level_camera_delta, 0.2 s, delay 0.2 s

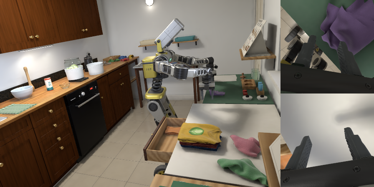R 438 604 1531, 1 100 0, 94 -1 -35, 60. L 582 607 1902, 2 100 -4, 33 -4 -94, 40. Base. Camera 1501, -4 31 95, 99 14 0

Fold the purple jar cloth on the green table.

L524497496503519502500 B500500500
